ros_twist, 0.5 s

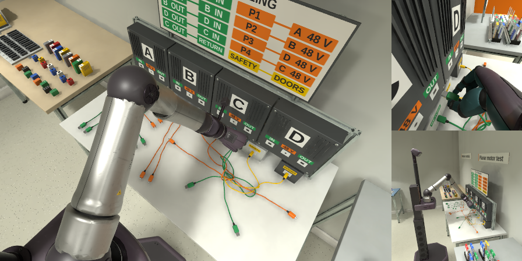R 683 -58 973, 59 -1 -81, 0 -100 1, 5, tips 17 32 125, 16 59 126, 7 45 62, -10 43 56, -22 42 51. Base. Camera 155 -194 1760, 46 32 -83, 60 -80 3

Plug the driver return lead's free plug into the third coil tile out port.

twist: {linear: {x: 0.002, y: 0.000, z: -0.001}, angular: {x: 0.00, y: 0.00, z: 0.00}}
gripper: {position: 0.000}
thumb: {thumb_x: 0.000, thumb_y: 0.000, thumb_z: 0.000}
index: {index_x: 0.000, index_y: 0.000, index_z: 0.000}
middle: {middle_x: 0.000, middle_y: 0.000, middle_z: 0.000}
ring: {ring_x: 0.000, ring_y: 0.000, ring_z: 0.000}
little: {little_x: 0.000, little_y: 0.000, little_z: 0.000}
cmd_vel: {linear: {x: 0.000, y: 0.000}, angular: {z: 0.000}}
